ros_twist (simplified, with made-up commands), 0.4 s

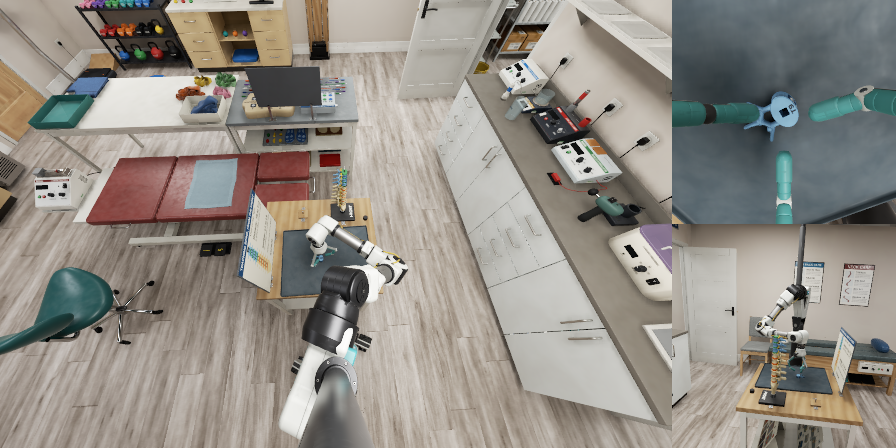R 228 -445 835, -1 0 -100, -83 56 0, 47, tips 0 -30 167, 26 15 168, -26 15 168. Base. Head -69 61. Camera -6 -71 2030, 17 -44 -88, -94 -35 0

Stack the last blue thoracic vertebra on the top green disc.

twist: {linear: {x: -0.001, y: 0.000, z: -0.012}, angular: {x: 0.00, y: 0.00, z: -0.01}}
gripper: {position: 0.047}
thumb: {thumb_x: 0.000, thumb_y: 0.000, thumb_z: 0.000}
index: {index_x: 0.000, index_y: 0.000, index_z: 0.000}
middle: {middle_x: 0.000, middle_y: 0.000, middle_z: 0.000}
cmd_vel: {linear: {x: 0.000, y: 0.000}, angular: {z: 0.000}}
head: {pan: 0.00, tilt: 0.00}
